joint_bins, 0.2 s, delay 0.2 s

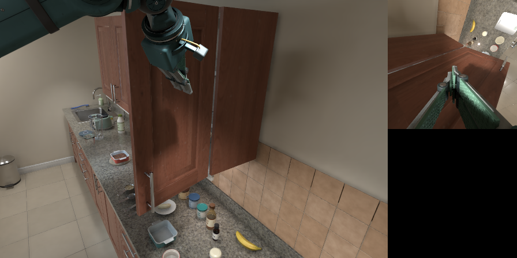R joints 56 -3 63 37 65 -133, 552 -475 1867, 69 -5 -72, -66 36 -66, 0. Torso joints 295. Camera -125 -629 2017, 91 16 -39, 18 -98 3

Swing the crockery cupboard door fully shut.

126 127 128 127 126 128 0 128
